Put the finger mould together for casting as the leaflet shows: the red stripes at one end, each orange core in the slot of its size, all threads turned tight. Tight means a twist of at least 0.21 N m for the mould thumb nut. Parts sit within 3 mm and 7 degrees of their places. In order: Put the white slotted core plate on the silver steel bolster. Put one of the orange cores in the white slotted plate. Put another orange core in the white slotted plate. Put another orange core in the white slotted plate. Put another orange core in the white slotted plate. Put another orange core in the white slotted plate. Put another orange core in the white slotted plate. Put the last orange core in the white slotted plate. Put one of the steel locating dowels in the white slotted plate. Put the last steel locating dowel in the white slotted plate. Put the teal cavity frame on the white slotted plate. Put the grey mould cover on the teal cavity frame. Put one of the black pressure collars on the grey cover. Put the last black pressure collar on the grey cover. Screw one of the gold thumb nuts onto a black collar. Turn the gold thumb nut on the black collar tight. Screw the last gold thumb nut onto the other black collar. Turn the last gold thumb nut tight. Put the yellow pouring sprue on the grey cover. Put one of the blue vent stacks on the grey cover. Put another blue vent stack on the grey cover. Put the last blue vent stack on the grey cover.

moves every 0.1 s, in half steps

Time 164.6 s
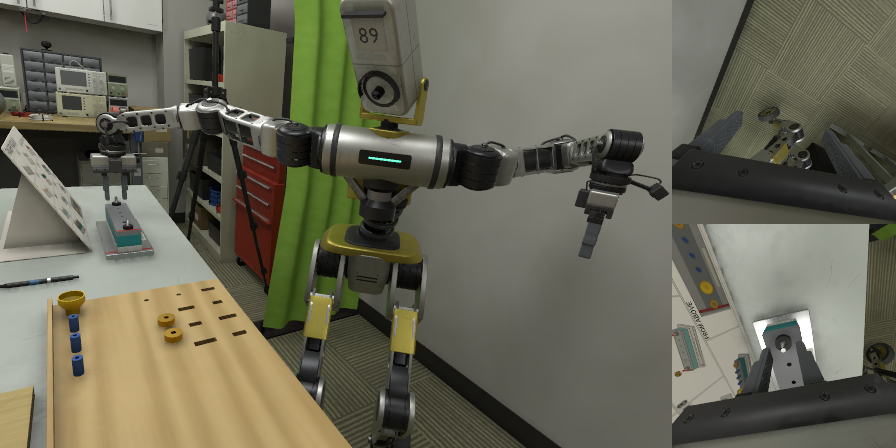C517 R343585529500600500582500558033e413519533 L639560445500600500441500419110e652519515

R543450442500494500511e533460536
R557470423500492500500
R564494411500490500500
R567508408499490498500
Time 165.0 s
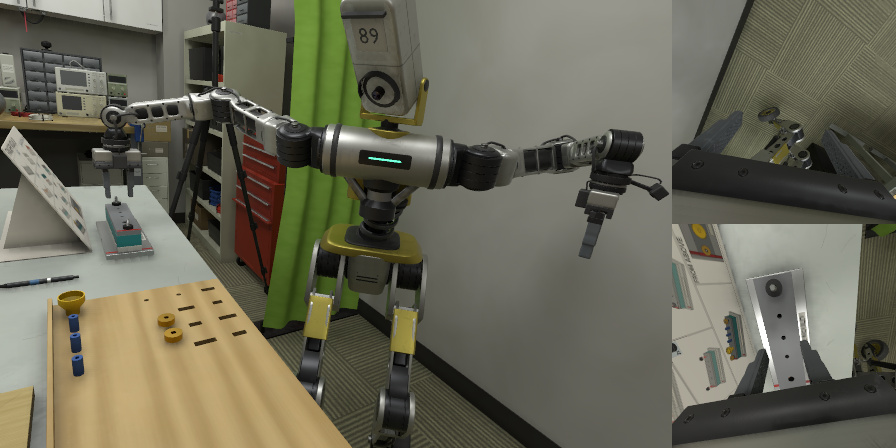C517 R355580513500600501578500563044e420511540 L639560445500600500441500419110e652519515

R567514408498490499500
R567514408498492499500
R567514408500492500500
R567514408500490500500e490498488
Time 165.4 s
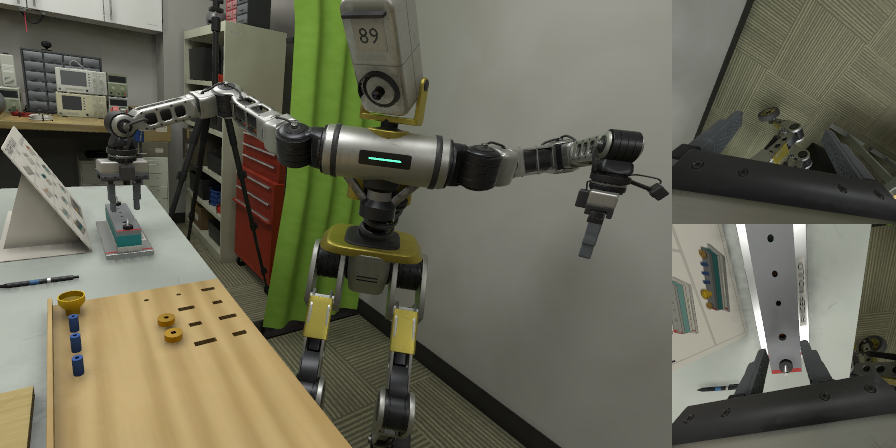C517 R369583493500600501573500568044e421507540 L639560445500600500441500419110e652519515

R568516410499490498500e485504484
R565514408498492499500e481504478
R567514408499490498500e474508468
R568514410500490500500
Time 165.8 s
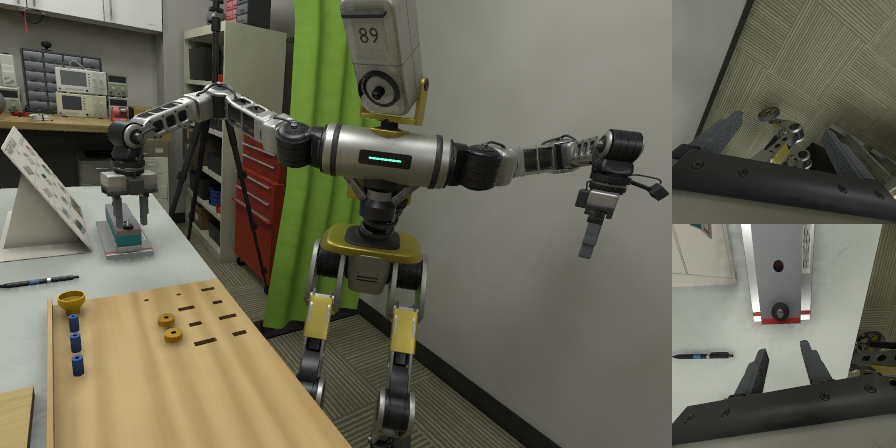C517 R383586473500600500568500573044e417508535 L639560445500600500441500419110e652519515

R566514410500490500500
R565514408498492499500
R565514408499492498500
R568514410500490500500
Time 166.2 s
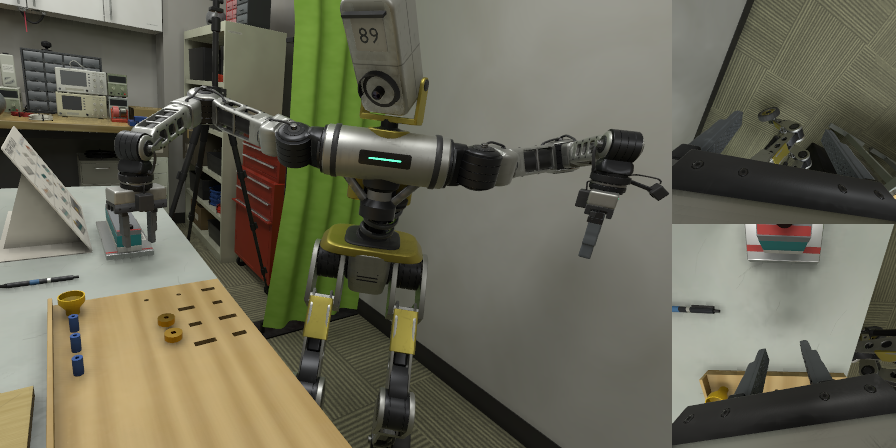C517 R397589454500600500564499577044e409512524 L639560445500600500441500419110e652519515

R568514410500490500500
R566514410498490501500
R565514408498490501500
R567514408500492500500
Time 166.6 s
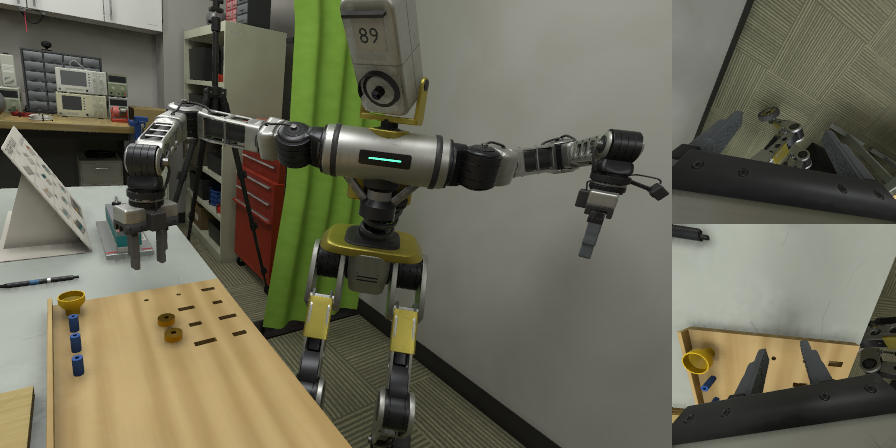C517 R412592435500600500558500582044e403521507 L639560445500600500441500419110e652519515

R565514408500492500500
R564514411500490500500
R563514415500490500500
R560518418498492501500e515544406
